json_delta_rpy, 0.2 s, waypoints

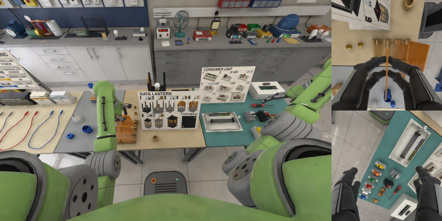R 401 -606 317, 0 0 -100, 86 51 0, 126, tips 18 -74 147, 18 74 147, -18 74 147, -18 -74 147. L 468 254 182, 2 0 -100, -100 3 -2, 0, tips 18 7 146, 18 -7 146, -18 -7 146, -18 7 146. Base. Head -2 56. Camera 104 -5 790, 56 -2 -83, -4 -100 0

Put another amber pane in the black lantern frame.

{"right": {"position": {"x": -0.4, "y": 0.2, "z": 0.2}, "thumb": {"thumb_x": 0.0, "thumb_y": 0.1, "thumb_z": 0.0}, "index": {"index_x": 0.0, "index_y": -0.1, "index_z": 0.0}, "middle": {"middle_x": 0.0, "middle_y": -0.1, "middle_z": 0.0}, "ring": {"ring_x": 0.0, "ring_y": 0.1, "ring_z": 0.0}}, "left": {"position": {"x": 2.1, "y": 0.4, "z": 17.7}, "rotation": {"roll": 0.0, "pitch": 1.1, "yaw": -6.1}, "thumb": {"thumb_x": 0.0, "thumb_y": -13.6, "thumb_z": -6.9}, "index": {"index_x": 0.0, "index_y": 21.7, "index_z": -11.8}, "middle": {"middle_x": 0.0, "middle_y": 21.8, "middle_z": -11.8}, "ring": {"ring_x": 0.0, "ring_y": -22.2, "ring_z": -12.4}}, "base": {"forward": -0.3, "left": 0.0, "turn_left": 0.0}}
